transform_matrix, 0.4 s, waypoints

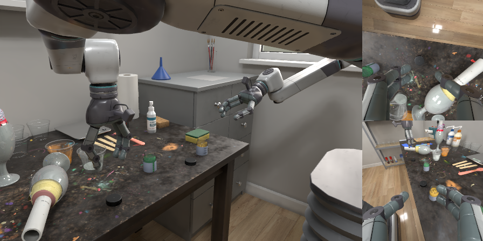R 529 -149 154, 26 84 -48, 95 -30 0, 55, tips 0 -37 145, 12 35 146, -12 35 146. L 583 331 134, -1 0 -100, -9 100 0, 48, tips 0 34 145, 12 -32 147, -12 -32 147. Camera 87 656 404, 61 -73 -29, -76 -64 2
right matrix: 0.142 0.955 0.261 0.529 0.461 -0.297 0.836 -0.149 0.876 0.002 -0.483 0.154; gripper: 0.055; thumb: 0.000 -0.037 0.145; index: 0.012 0.035 0.146; middle: -0.012 0.035 0.146
left matrix: -0.996 -0.091 -0.005 0.583 -0.091 0.996 0.003 0.331 0.005 0.004 -1.000 0.134; gripper: 0.048; thumb: 0.000 0.034 0.145; index: 0.012 -0.032 0.147; middle: -0.012 -0.032 0.147

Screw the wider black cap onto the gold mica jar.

right matrix: 0.287 0.691 0.664 0.520 0.285 -0.723 0.629 -0.138 0.915 0.009 -0.404 0.109; gripper: 0.056; thumb: 0.000 -0.037 0.146; index: 0.012 0.036 0.146; middle: -0.012 0.036 0.146
left matrix: -0.905 -0.425 -0.004 0.587 -0.425 0.905 0.003 0.321 0.003 0.005 -1.000 0.079; gripper: 0.049; thumb: 0.000 0.033 0.145
